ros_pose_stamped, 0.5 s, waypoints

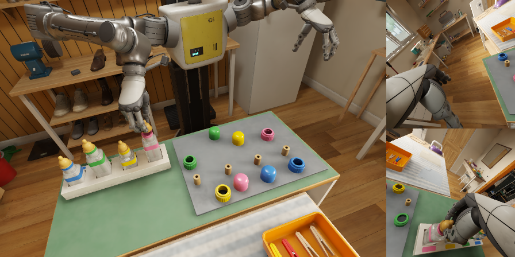R 521 -419 1029, 0 0 -100, 81 -58 0, 18, tips 16 33 134, 26 69 136, 7 67 135, -12 46 60. L 530 242 1096, 0 0 -100, -96 -29 0, 104, tips 9 10 133, 25 -112 135, 7 -113 135, -11 -113 131. Base. Camera 1024 -445 1413, -70 26 -66, 42 90 -9
right_pose: {position: {x: 0.5214, y: -0.4192, z: 1.0291}, orientation: {x: -0.890, y: -0.456, z: 0.002, w: 0.001}}
right_gripper: {position: 0.0184}
right_thumb: {thumb_x: 0.0157, thumb_y: 0.0330, thumb_z: 0.1338}
right_index: {index_x: 0.0260, index_y: 0.0685, index_z: 0.1356}
right_middle: {middle_x: 0.0070, middle_y: 0.0666, middle_z: 0.1349}
right_ring: {ring_x: -0.0115, ring_y: 0.0464, ring_z: 0.0601}
left_pose: {position: {x: 0.5302, y: 0.2416, z: 1.0960}, orientation: {x: -0.803, y: 0.596, z: 0.000, w: 0.001}}
left_gripper: {position: 0.1037}
left_thumb: {thumb_x: 0.0088, thumb_y: 0.0099, thumb_z: 0.1331}
left_index: {index_x: 0.0249, index_y: -0.1125, index_z: 0.1348}
left_middle: {middle_x: 0.0065, middle_y: -0.1126, middle_z: 0.1353}
left_ring: {ring_x: -0.0114, ring_y: -0.1133, ring_z: 0.1313}
base: {forward: 0.0000, left: 0.0000, turn_left: 0.000}

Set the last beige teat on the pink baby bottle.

right_pose: {position: {x: 0.5220, y: -0.4170, z: 1.0290}, orientation: {x: -0.890, y: -0.456, z: 0.002, w: 0.000}}
right_gripper: {position: 0.0037}
right_thumb: {thumb_x: 0.0166, thumb_y: 0.0416, thumb_z: 0.1319}
right_index: {index_x: 0.0250, index_y: 0.0635, index_z: 0.1336}
right_middle: {middle_x: 0.0070, middle_y: 0.0636, middle_z: 0.1339}
right_ring: {ring_x: -0.0115, ring_y: 0.0464, ring_z: 0.0600}
base: {forward: -0.0001, left: 0.0000, turn_left: 0.000}
